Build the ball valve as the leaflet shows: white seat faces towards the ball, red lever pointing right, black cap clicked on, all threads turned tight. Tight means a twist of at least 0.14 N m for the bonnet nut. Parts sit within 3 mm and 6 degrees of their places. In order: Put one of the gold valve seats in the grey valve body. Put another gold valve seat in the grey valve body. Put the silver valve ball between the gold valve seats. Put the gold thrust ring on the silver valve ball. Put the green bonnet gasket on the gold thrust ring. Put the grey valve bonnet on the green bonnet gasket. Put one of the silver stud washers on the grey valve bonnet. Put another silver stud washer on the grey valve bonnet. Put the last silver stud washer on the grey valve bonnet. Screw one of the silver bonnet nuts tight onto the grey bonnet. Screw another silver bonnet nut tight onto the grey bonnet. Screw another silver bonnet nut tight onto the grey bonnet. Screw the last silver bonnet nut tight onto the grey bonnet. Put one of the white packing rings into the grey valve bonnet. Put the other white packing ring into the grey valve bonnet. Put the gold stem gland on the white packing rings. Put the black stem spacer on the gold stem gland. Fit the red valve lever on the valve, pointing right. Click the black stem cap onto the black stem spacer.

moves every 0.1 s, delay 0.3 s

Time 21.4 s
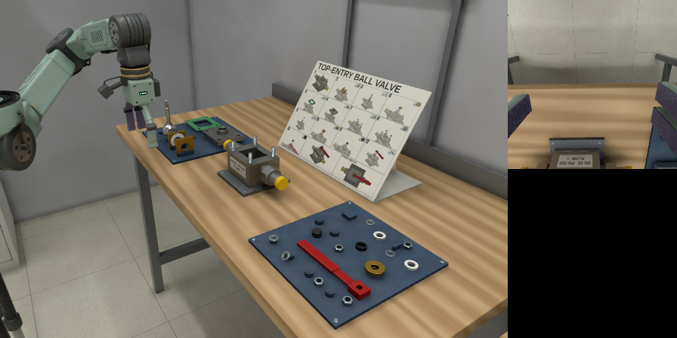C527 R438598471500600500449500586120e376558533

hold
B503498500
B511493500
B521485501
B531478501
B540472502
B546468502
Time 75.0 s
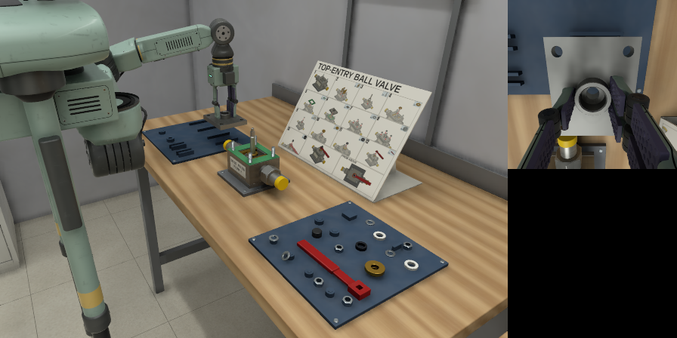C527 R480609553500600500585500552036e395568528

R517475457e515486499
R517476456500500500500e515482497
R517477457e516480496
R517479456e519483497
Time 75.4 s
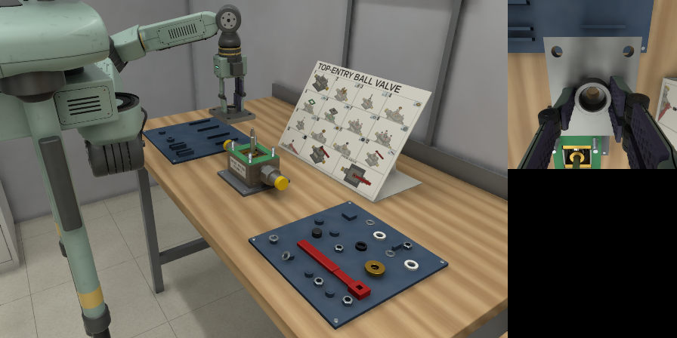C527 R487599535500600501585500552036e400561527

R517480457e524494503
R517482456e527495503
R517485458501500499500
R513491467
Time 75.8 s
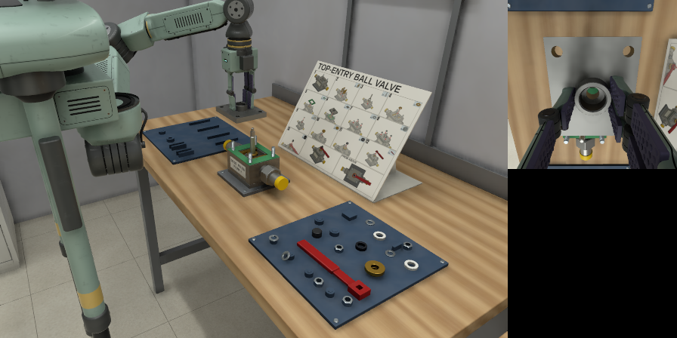C527 R495590516500600501585500552036e407554525

R509496476
R505502487
R502506494
R501506498
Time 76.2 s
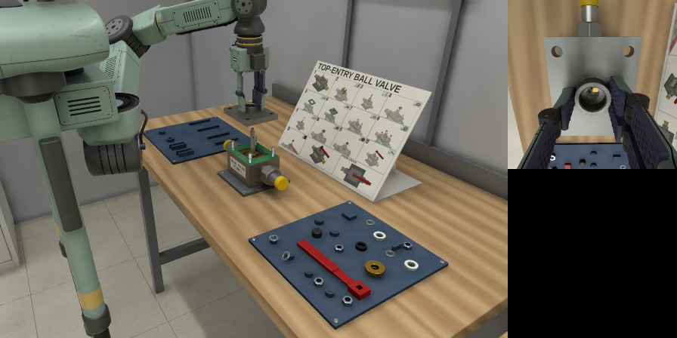C527 R501587500500600502585499552036e417550525

R500505500
hold
R499497500
hold
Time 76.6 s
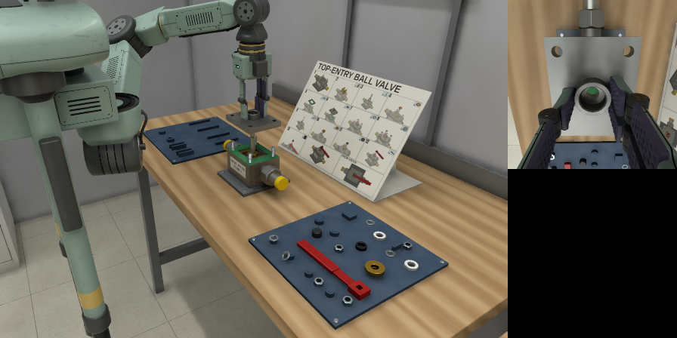C527 R502590497500600502585499552036e419549525

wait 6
R499498499
R499500499
R499501500
R499501500
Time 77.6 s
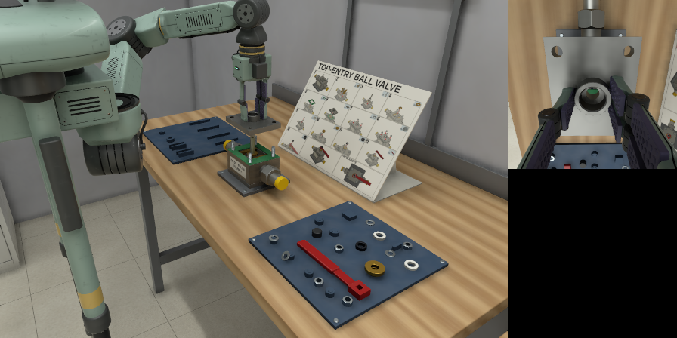C527 R502591498500600502585499552036e419550525

R499501500
R500502499500500501500
R500507499
R500512499e500508505
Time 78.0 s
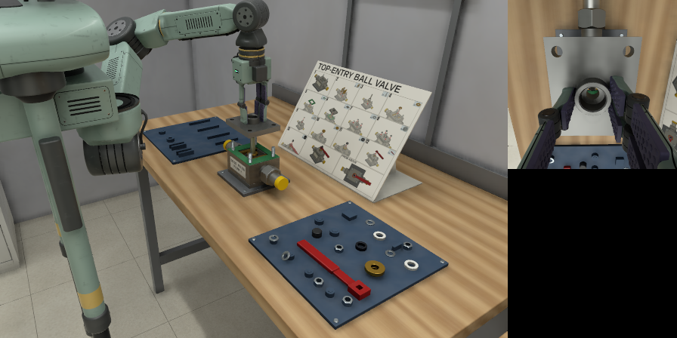C527 R502593498500600502585499552036e418551526

R499513500
R499512499
R500509499
R499507499
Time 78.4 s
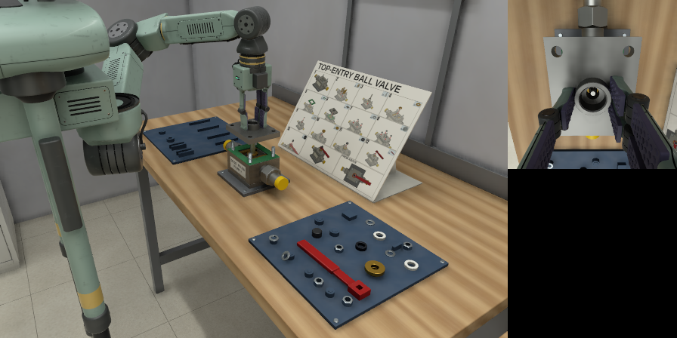C527 R502598497500600502585499552036e419553527

R499505499
R500502500
R500499500
hold
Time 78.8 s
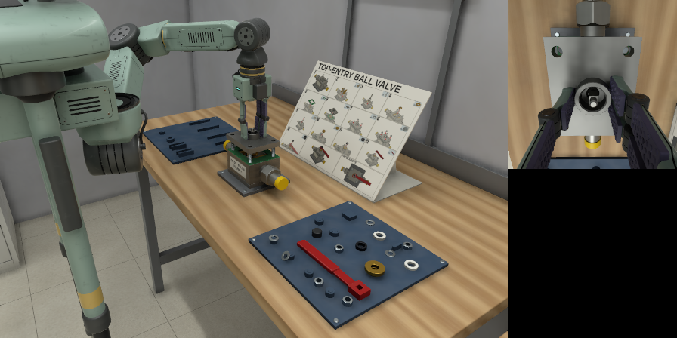C527 R502604497500600502585500552036e419555528

hold
R499499499
R499503499
R499505500
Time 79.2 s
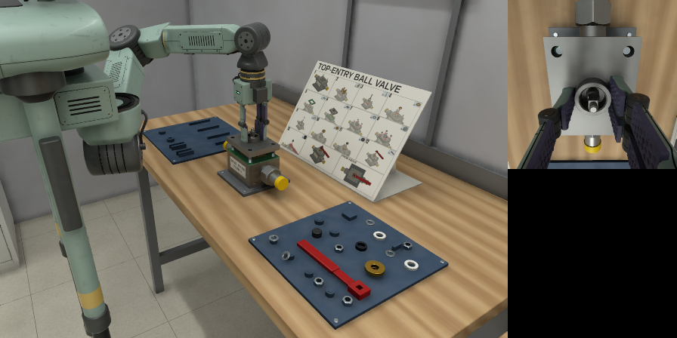C527 R502606497500600502585500552036e419556528

R499504500
R499504500
R500503500
R500502500
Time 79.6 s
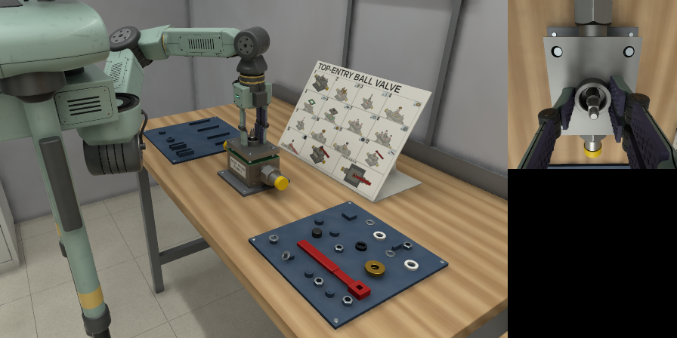C527 R502609497500600502585499552036e418557529

R499500499
hold
hold
R500496500
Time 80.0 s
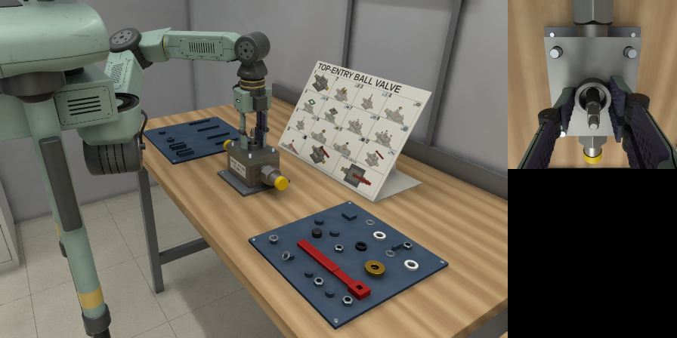C527 R502611497500600501585500552036e418558529

hold
hold
hold
R500500500500500500510
R500500500500500500508
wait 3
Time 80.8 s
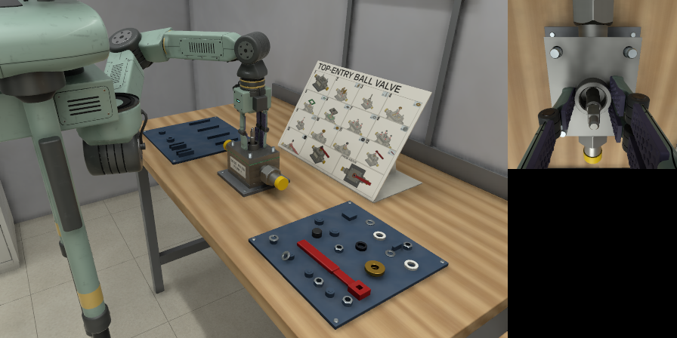C527 R502611497500600501585500552037e419558529

hold
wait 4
R500495500
R501490499
R505487495500501500500
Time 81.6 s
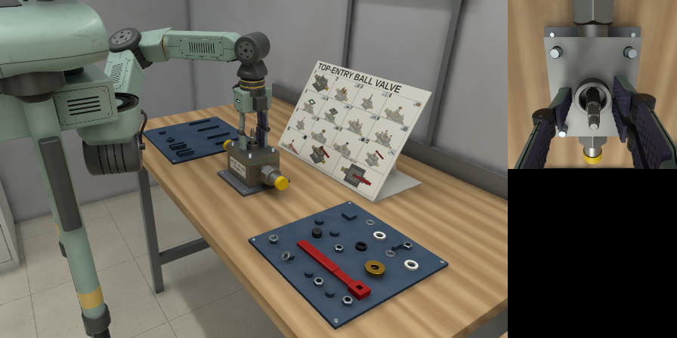C527 R502611497500600501585500552044e419558529

R512487489
R524491479500501500500e531493498
R535496470500502499480e549505502
R541501465e557506499
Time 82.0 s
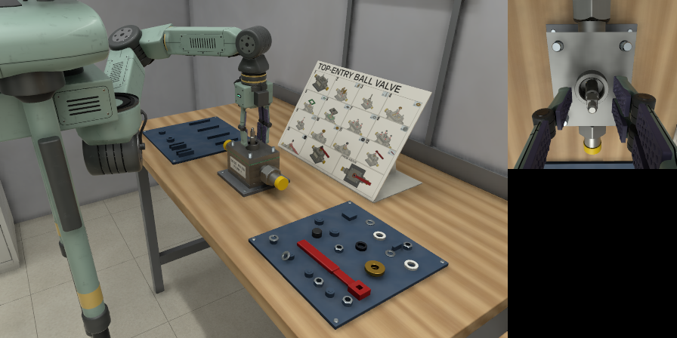C527 R504607496500600501586500552044e420556529

R542504464499502500500e557499491
R543506463e554496485
R545508462500502499500e555497481
R544509463500502499500e552500479
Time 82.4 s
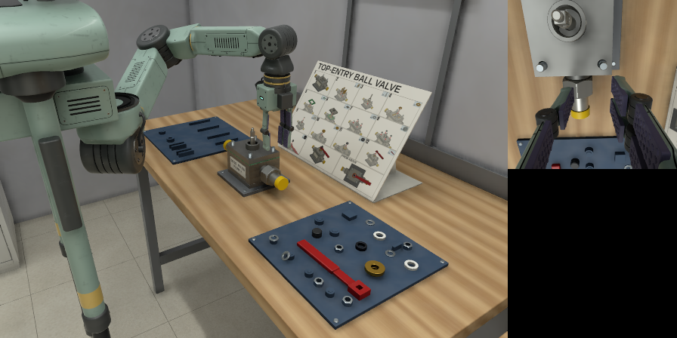C527 R519606483500600501587500550037e439556528

R544509462e551502476
R543511463499502499500
R544513462
R543515463500502499500
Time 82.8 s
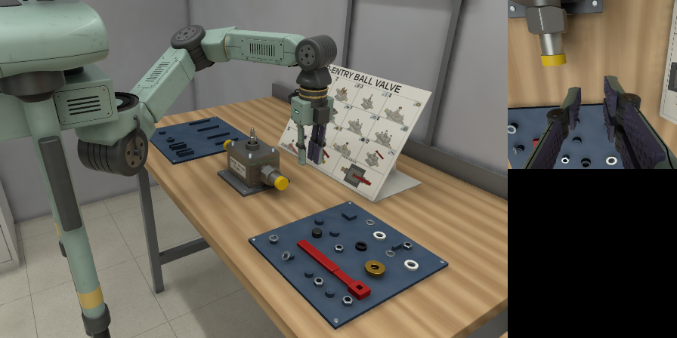C527 R538609466499600501588500547024e463555520

R541516465500502499500
R538520468
R532524474500501499500
R521523483
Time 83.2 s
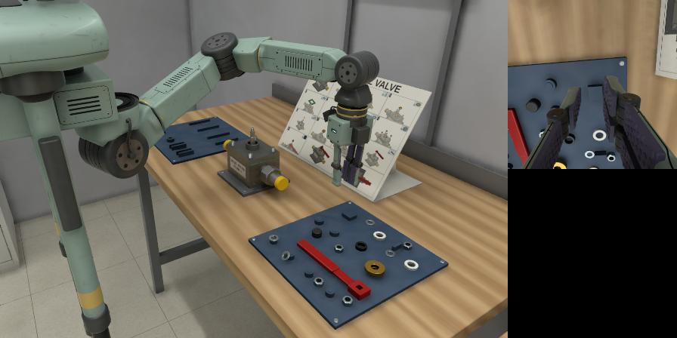C527 R557615450499600501590501544024e484557507

R511521492499501499500
R504518498
R502515501
R500508501
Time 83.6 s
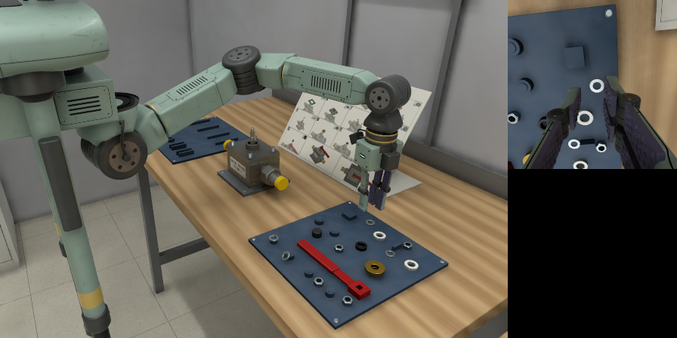C527 R568625440499600501590501543024e497563495

hold
hold
hold
R502505500
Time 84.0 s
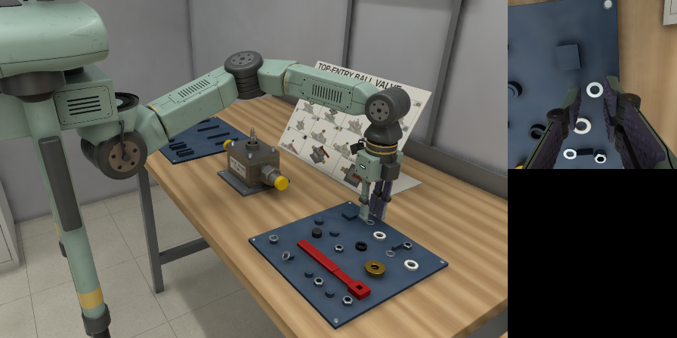C527 R569630440499600500590501543024e498566496

R502509500501500499500
R501510500
R501506501500500500500
R501504501
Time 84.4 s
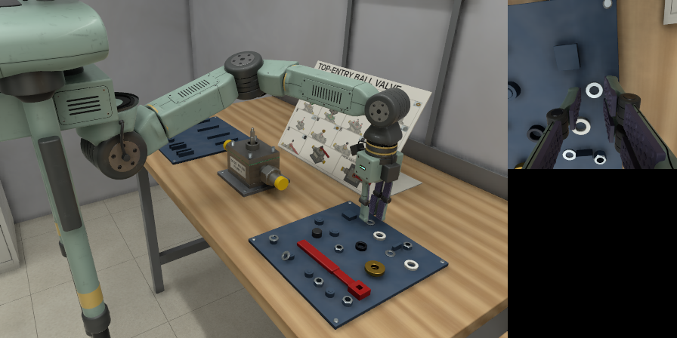C527 R569631440500600500590500543024e498567496

R500503500
hold
hold
R500501500
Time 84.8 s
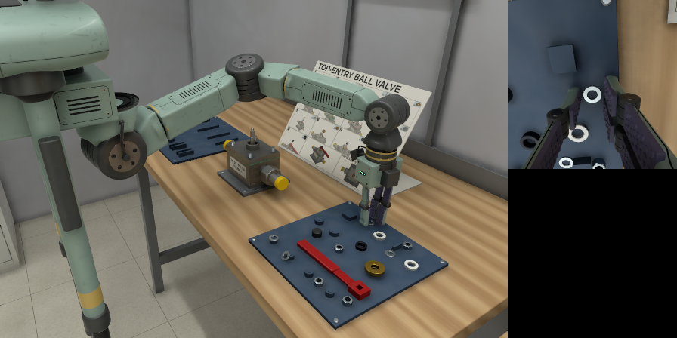C527 R570634440500600500590500543024e499568496

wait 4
R500500500
R500500500500500500495
hold
hold
hold
R500501501
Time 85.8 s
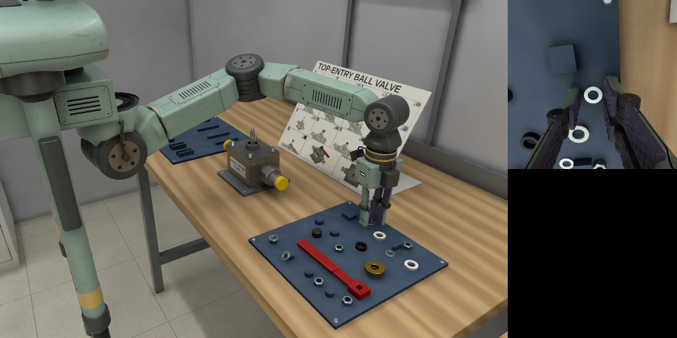C527 R570634440500600500590500543024e499568496

R500504501
R500507500
R500508500e501508502
Re501508502
hold
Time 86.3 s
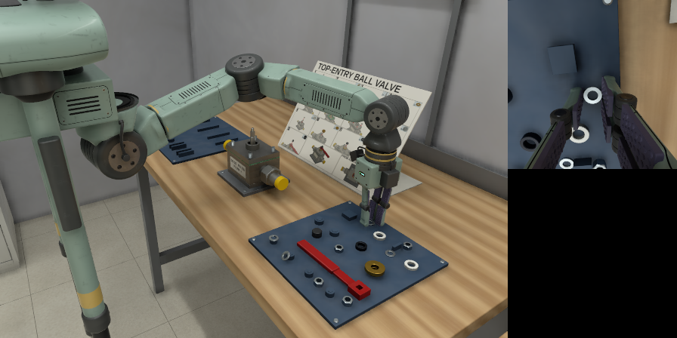C527 R570634440500600500590500543019e499568496

hold
R500504500
R500501500500500500505
R500500500
hold
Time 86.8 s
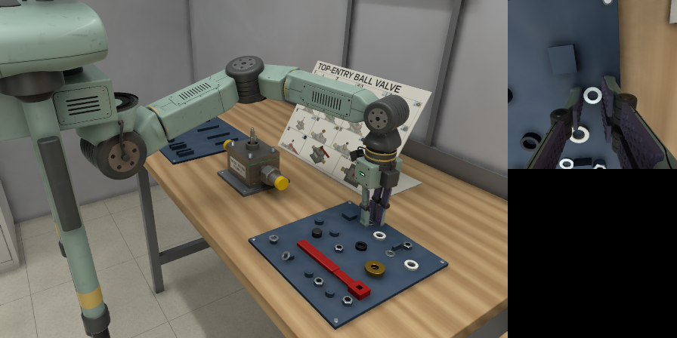C527 R570634440500600500590500543019e499569496

hold
hold
hold
R500500500500500500495
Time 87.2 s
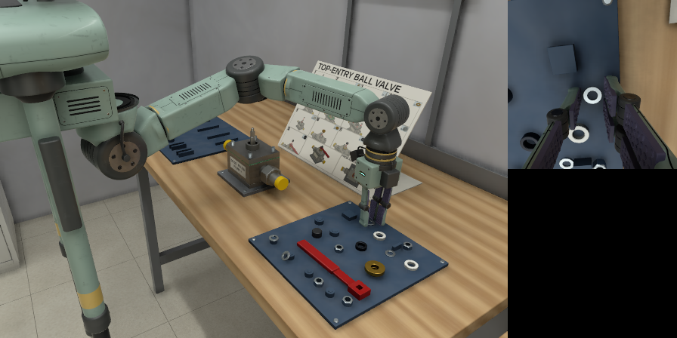C527 R570634440500600500590500543024e499569496

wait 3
R500502500
R500506500
R500508500
hold
hold
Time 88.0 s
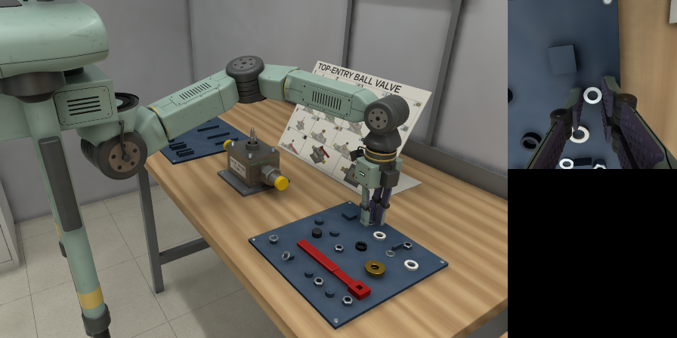C527 R570634440500600500590500543019e499569496

R500503500
R500498500
R500495500
R500493500
hold
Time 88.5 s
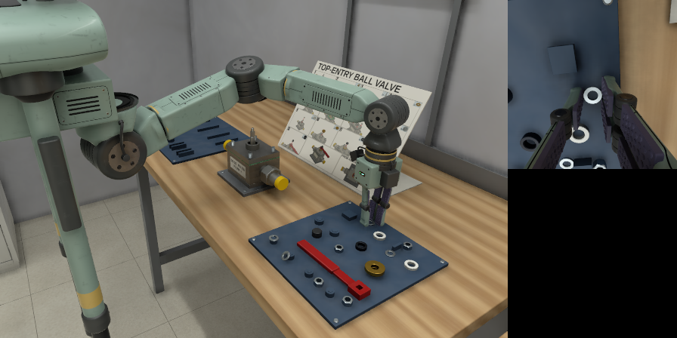C527 R570634440500600500590500543019e499569496

hold
R500500500
hold
R500498500
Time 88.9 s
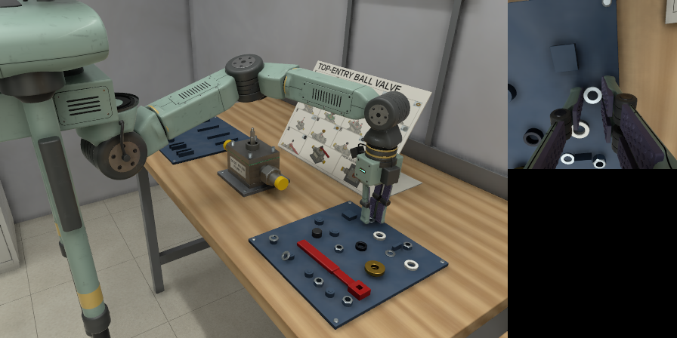C527 R570632440500600500590500543019e499568496

R499493501
R498487502
R492481505
R485477509
R475475516
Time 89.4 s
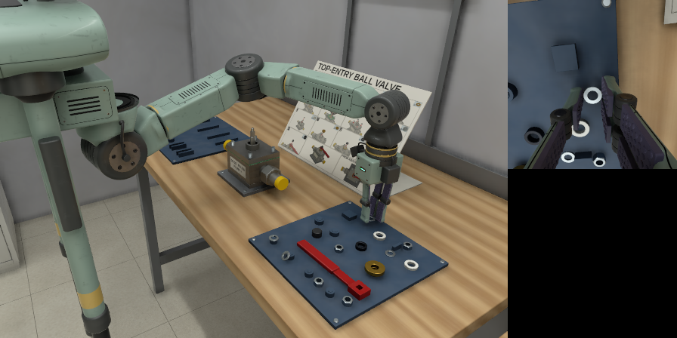C527 R569631440500600500590500543019e499568496

R466476521
R461478524
R459481526
R458484526
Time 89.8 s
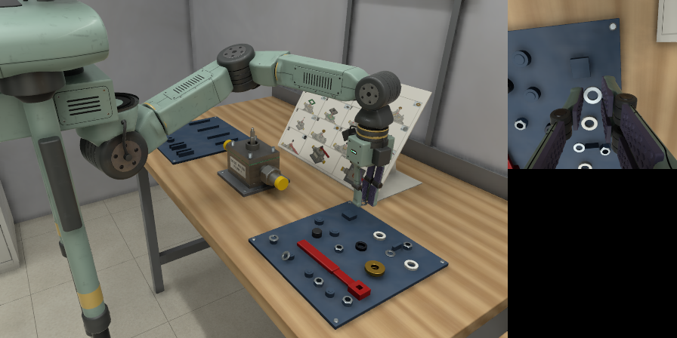C527 R563621444500600500590500543019e493562501

R458486526e463502528
R458486526e466512528
R458487527e463509525
R458488527e458502521
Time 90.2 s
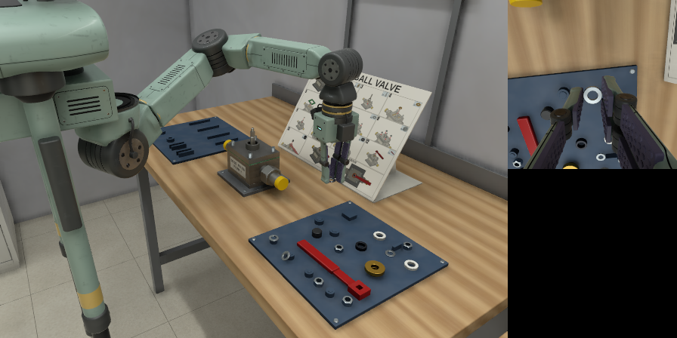C527 R545612455501600500590499543019e476555513

R458489526e456501518
R457491527e451497514
R457493528e447498512
R459496526e451504510
